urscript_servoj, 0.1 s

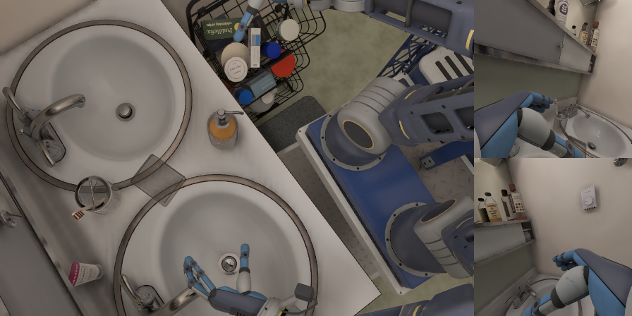R joints 75 -26 -6 145 95 46 -50, 411 -389 394, 90 9 -42, 17 -97 16, 81, tips 13 -10 103, 18 89 104, 3 90 105, -11 90 102. L joints 6 16 4 131 -76 -65 97, 606 -51 268, -16 -89 -42, -94 26 -20, 81, tips 13 10 103, 18 -89 104, 3 -89 105, -11 -90 102. Torso joints 427. Camera 579 -43 964, -12 -20 -97, -87 49 1
servoj([1.3172, -0.4616, -0.0995, 2.5293, 1.6634, 0.8029, -0.8661]) # right
rq_move(0) # right
set_thumb([0.013, -0.010, 0.103]) # right
set_index([0.018, 0.089, 0.104]) # right
set_middle([0.003, 0.090, 0.105]) # right
set_ring([-0.011, 0.090, 0.102]) # right
servoj([0.1047, 0.2788, 0.0735, 2.2891, -1.3279, -1.1378, 1.6942]) # left
rq_move(0) # left
set_thumb([0.013, 0.010, 0.103]) # left
set_index([0.018, -0.089, 0.104]) # left
set_middle([0.003, -0.089, 0.105]) # left
set_ring([-0.011, -0.090, 0.102]) # left
set_torso([0.427])

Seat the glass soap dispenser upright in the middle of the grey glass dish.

servoj([0.0196, 0.2656, 0.1228, 2.3747, -1.2138, -1.0349, 1.6069]) # left
